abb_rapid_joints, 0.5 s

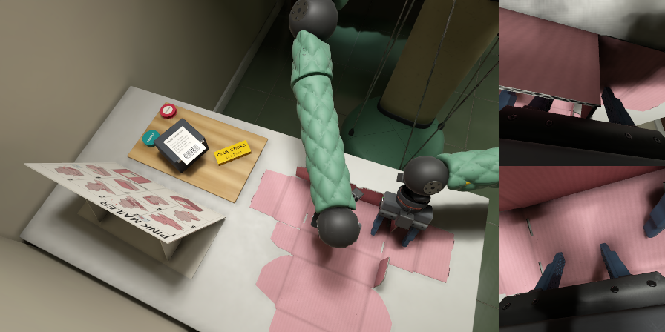R joints 48 11 -62 55 56 -97 29, 820 -51 817, -33 -5 -94, -15 99 0, 60. L joints 36 28 -67 90 18 -73 70, 777 88 819, 45 7 -89, -16 99 0, 70. Torso joints 930. Base. Camera 1110 -48 1671, -34 -31 -89, -54 84 -9
T_ROB_R: MoveAbsJ [48.2,11.4,-62.3,55.4,56.4,-96.6,28.8], vmax, fine, tool0;
T_ROB_R: g_MoveTo 59.9;
T_ROB_L: MoveAbsJ [36.1,27.7,-66.8,90.5,17.9,-72.6,69.8], vmax, fine, tool0;
T_ROB_L: g_MoveTo 70.3;
Set_torso [930.3];
Set_base [0.0,0.0,0.0];

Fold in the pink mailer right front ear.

T_ROB_R: MoveAbsJ [47.6,12.5,-62.1,57.2,56.0,-95.8,29.1], vmax, fine, tool0;
T_ROB_R: g_MoveTo 60.0;
T_ROB_L: MoveAbsJ [36.3,27.3,-67.7,88.5,17.1,-70.7,70.4], vmax, fine, tool0;
Set_torso [929.0];
Set_base [0.0,-0.1,0.0];
